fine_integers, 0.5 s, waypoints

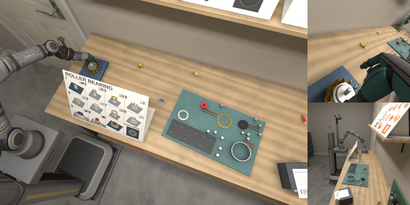R 585 -82 982, 24 9 -97, 31 -95 -1, 61, tips 13 -11 103, 13 89 104, 5 36 62. Base. Camera 175 -696 1871, 32 18 -93, 38 -92 -5
58495,-8209,98230,-30238,-4838,-3937,6072,1289,-1070,10319,1330,8903,10387,501,3621,6203,0,0,0

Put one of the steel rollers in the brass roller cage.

56791,-14830,103575,-30685,-5058,-2002,3466,1208,757,10461,1234,6906,10526,502,3622,6217,2,15,-1
